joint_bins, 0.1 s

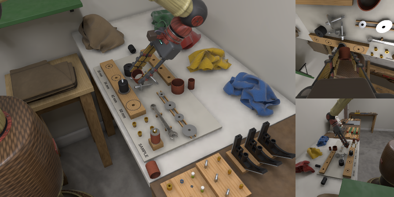R joints 6 43 8 80 13 85 -18, 565 9 130, -57 29 -77, -1 -94 -35, 40. Torso joints 244. Base. Camera 310 -681 705, 27 67 -69, 90 -43 -7

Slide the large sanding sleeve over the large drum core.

119 132 127 125 120 140 145 72 128 128 128 128
